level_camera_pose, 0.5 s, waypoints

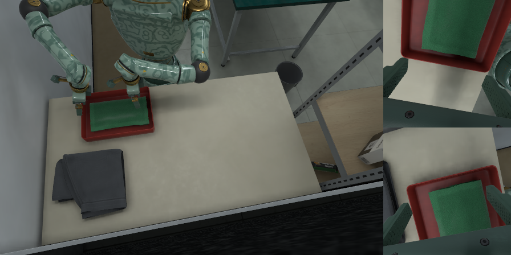R -443 931 490, -33 94 -5, -16 0 99, 110. L -197 931 533, 1 100 -1, -15 1 99, 110. Base. Camera 1136, 5 93 37, 100 -6 0
R389733372467594495484500599110 L451733383501600499485501599110 B500500500

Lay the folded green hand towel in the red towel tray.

done
